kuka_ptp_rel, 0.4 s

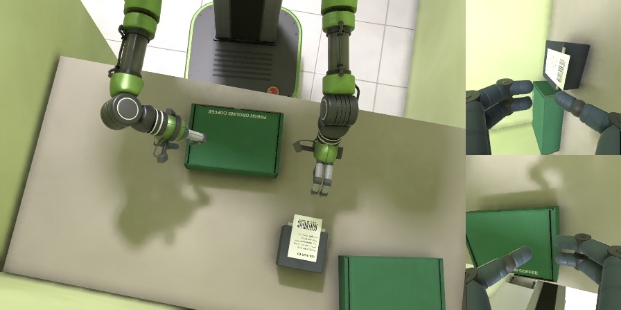R joints 3 8 86 55 -91 88, 533 -119 152, 9 25 -96, 1 -97 -25, 26, tips 0 -22 129, 12 21 131, -12 21 130. L joints 4 -2 86 7 -53 -12, 634 231 142, 94 -9 -32, -31 3 -95, 25, tips 0 22 129, 12 -20 130, -12 -20 131. Torso joints 767. Base. Camera 777 32 1383, -18 -2 -98, -9 100 0

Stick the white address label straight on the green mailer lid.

R: PTP_REL {A1 0.00, A2 0.08, A3 -0.13, A4 0.00, A5 0.02, A6 -0.02}
R: GRIP(26.3)
L: PTP_REL {A1 -0.28, A2 3.90, A3 -9.81, A4 0.98, A5 6.85, A6 -0.86}
L: GRIP(24.9)
